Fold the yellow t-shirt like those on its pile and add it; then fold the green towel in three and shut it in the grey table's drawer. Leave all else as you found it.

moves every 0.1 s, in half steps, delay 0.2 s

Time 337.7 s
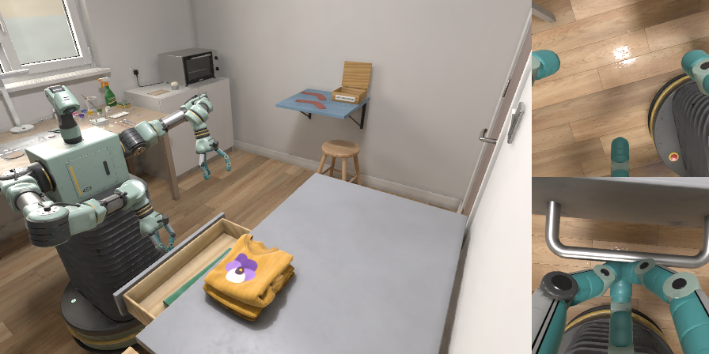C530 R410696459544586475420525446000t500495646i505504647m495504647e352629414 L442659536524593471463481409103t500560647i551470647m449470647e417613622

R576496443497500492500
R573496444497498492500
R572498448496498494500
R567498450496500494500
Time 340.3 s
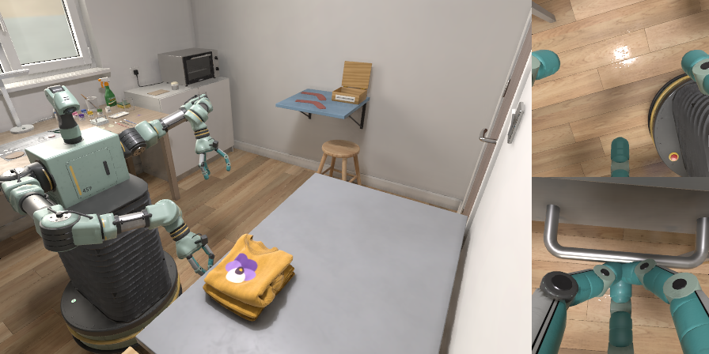C530 R448695432551581471422529445000t500495646i504504646m495504647e356637417 L441659536524593471463481409103t500560647i551470647m449470647e417613622

R469486513t500518488i478485482m524486481
R453480519t500503496i493495494m507495494 Lt500508500i507496500m493496500
R445478522t500496499i502500499m498500499 L496496500500500500500t500503499i503498499m497498499
R445476518t500491500i508504500m492504500 Lt500509499i508495499m492496499
R444474514t500496500i504502500m496503500 Lt500502500i502498500m497499500
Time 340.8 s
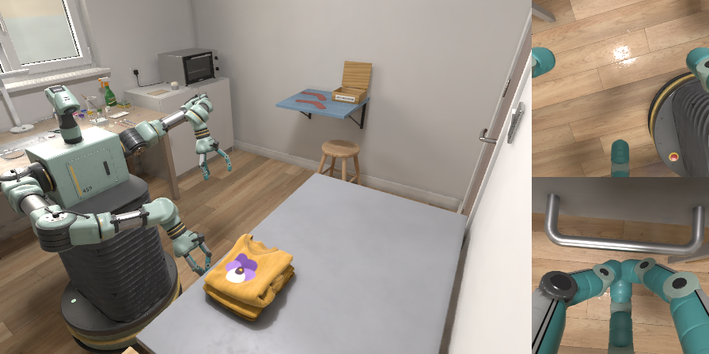C530 R445694434551581471422529444000t500494646i506504647m494504647e354635415 L442659536524593471463481409112t500565647i556468647m445468647e418613622

R444472509501498503500t500490501i510506501m490506501 Lt500509500i508495500m491495500
R443468506502496505500t500496500i504503500m496503500 Lt500501500i501499500m499499500
R441468501504494506500t500489500i510506500m490506500 Lt500508500i507496500m493496500
R439464496504494506500t500497500i503502500m497502500 Lt500507500i507496500m493496500
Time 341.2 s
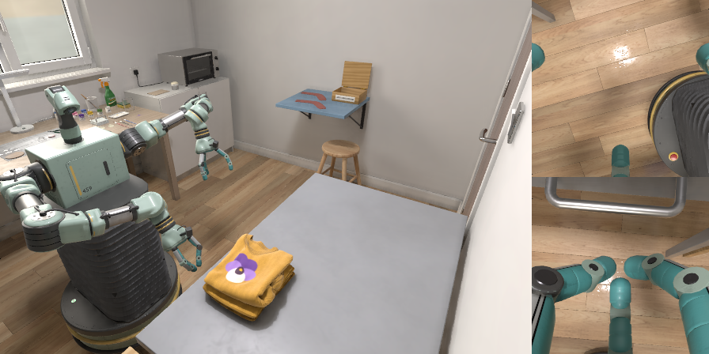C530 R435690436551581471422529444012t500486646i512507646m488507646e350631411 L441659536524593471463481409127t500572647i562464647m438464647e417613622

R435462490503494508500t500490500i509505500m491505500 Lt500507500
R433460485503494508500t500496500i504502500m496502500
R428458481503494508500t500489500i510506500m490506500 Lt500501500
R426456475503494508500t500497500i503502500m497502500
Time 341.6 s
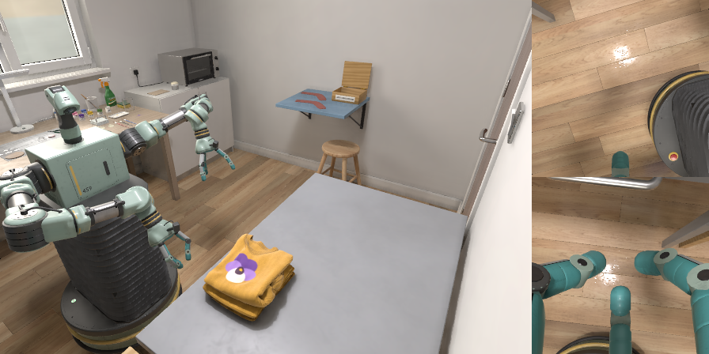C530 R425685436549583474423528442029t500477647i519511646m481511646e343626406 L441659536524593471463481409142t500581647i571459647m429459647e417613622

R422452469504494506500t500490500i509505500m491505500
R421450467504494506500t500496500i504502500m496502500
R417448461504496506500t500489500i510506500m490506500
R416446458503496508500t500497500i503502500m497502500
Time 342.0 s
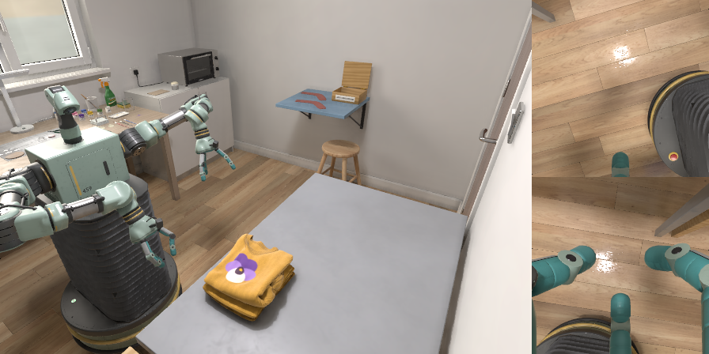C530 R413678432547585477424525440047t500468647i527516646m473516647e333620399 L441659536524593471463481409142t500582646i571459647m428459647e417613622

R412444452503494508500t500490500i509505500m491505500
R411442448503494508500t500497500i503502500m497502500
R409440442503494508500t500489500i510506500m490505500
R413442444503494508500t500484500i515508500m485508500
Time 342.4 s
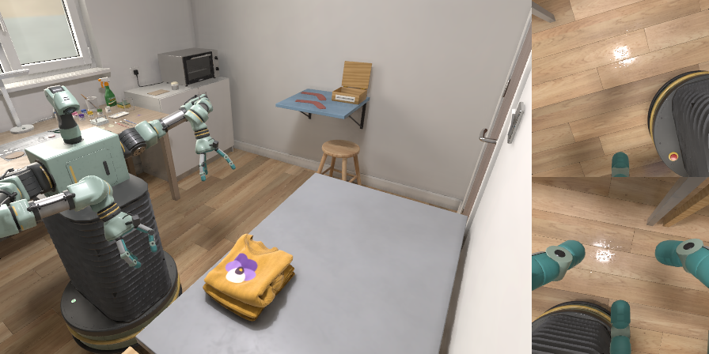C530 R399669425544588480425524438064t500459647i535520647m465520647e317615393 L441659536524593471463481409142t500582646i571459647m428459647e417613622

R436458460t500477500i521512500m479512500
R465476479t500477500i523513500m477513500
Rt500480500i521512499m479512499
Rt500486500 L500498500
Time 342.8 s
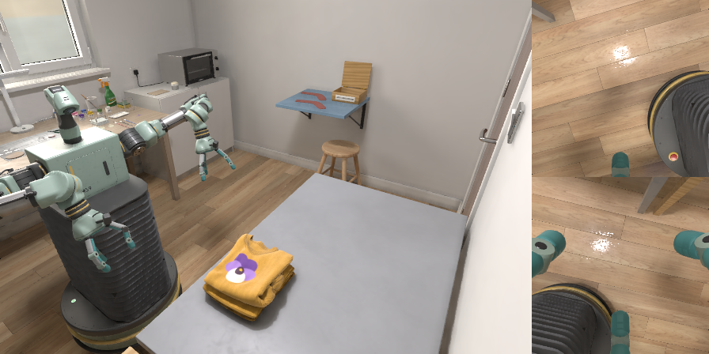C530 R384660416541590484427522436101t500441647i550529647m450529647e300611390 L441659536524593471463481409142t500582646i571459647m429459647e417613622

hold
Rt500496499i501501500m499501500
hold
hold
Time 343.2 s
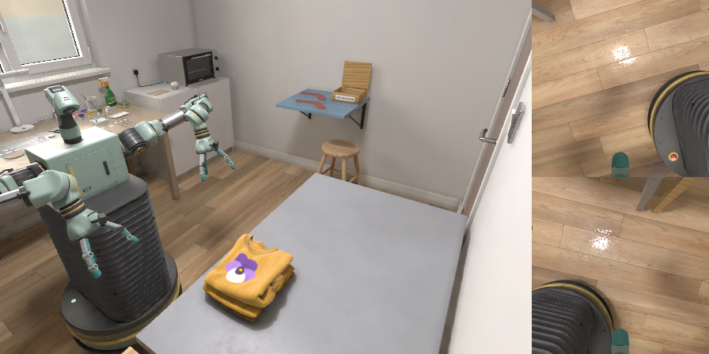C530 R383659415541590484427522435142t500420647i571541646m429541646e298611389 L442659536524593471463481409142t500582646i571459647m429459647e417613622

hold
hold
hold
hold
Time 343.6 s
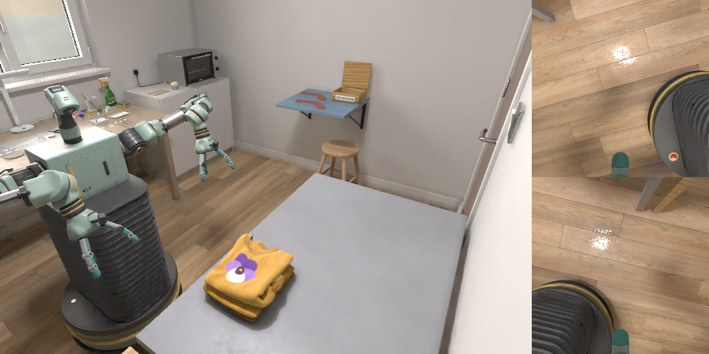C530 R383659415541590484427522435142t500418646i571541646m429541646e299611389 L441659536524593471463481409142t500582646i571459647m429459647e418613622

hold
hold
hold
hold
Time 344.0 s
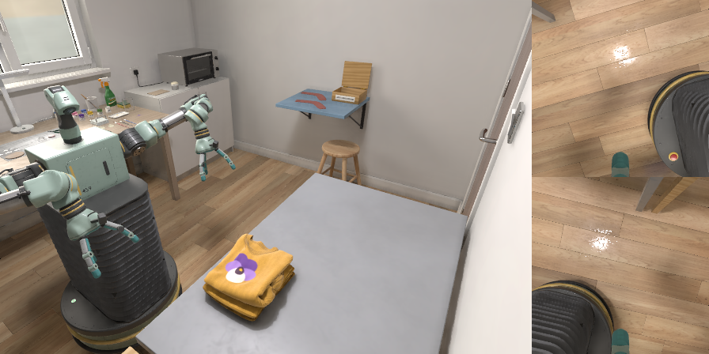C530 R383659415541590484427522435142t500418646i571541646m429541646e299611389 L441659536524593471463481409142t500582646i571459647m428459647e417613622

hold
hold
hold
hold
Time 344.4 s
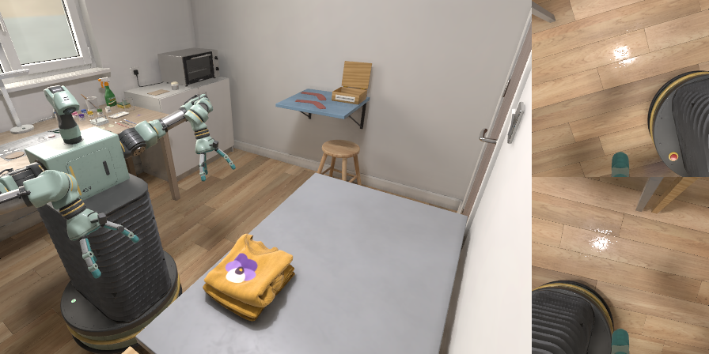C530 R383659415541590484427522435142t500418646i571541646m429541646e299611389 L441659536524593471463481409142t500582646i571459647m429459647e417613622

done
